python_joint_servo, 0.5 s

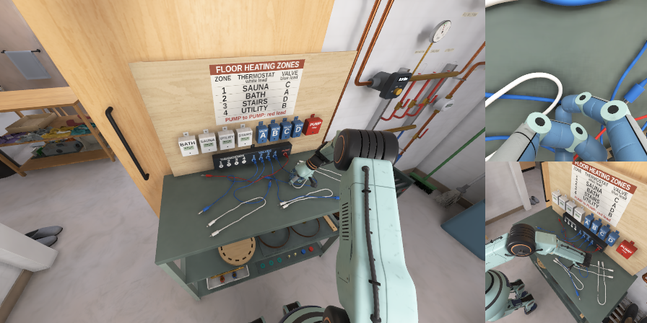R joints 33 49 77 38 55 -117, 540 -235 15, 21 38 -90, 46 77 44, 10, tips 0 28 100, 5 0 142, -6 0 143. Torso joints 277. Base. Camera 53 186 685, 72 -21 -66, -28 -96 0
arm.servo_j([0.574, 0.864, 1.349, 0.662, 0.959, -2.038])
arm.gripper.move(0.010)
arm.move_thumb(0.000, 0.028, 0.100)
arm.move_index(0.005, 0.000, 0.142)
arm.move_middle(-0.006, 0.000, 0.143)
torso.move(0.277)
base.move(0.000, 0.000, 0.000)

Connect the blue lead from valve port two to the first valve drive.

arm.servo_j([0.582, 0.790, 1.351, 0.629, 1.021, -1.992])
arm.gripper.move(0.000)
arm.move_thumb(0.000, 0.029, 0.102)
arm.move_index(-0.001, -0.001, 0.138)
arm.move_middle(0.002, -0.001, 0.138)
